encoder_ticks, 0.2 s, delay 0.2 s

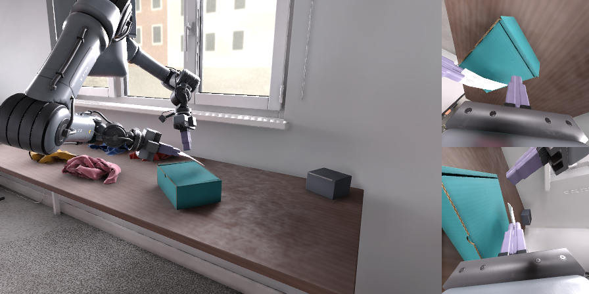R joints -27 39 -74 129 71 -3 89, 234 -126 158, 93 12 -34, 34 4 94, 0. L joints 60 28 -89 121 -67 -31 134, 300 -16 145, 5 -37 -93, 62 74 -26, 0. Torso joints 456. Base. Camera 72 -1003 387, 34 91 -23, 94 -34 4
1737,2494,1207,3520,2851,2015,3060,0,2733,2364,1034,3428,1281,1692,3567,0,456,0,0,2048

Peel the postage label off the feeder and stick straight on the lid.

1735,2482,1217,3441,2844,2038,3125,0,2733,2363,1034,3428,1281,1692,3567,0,456,0,0,2048
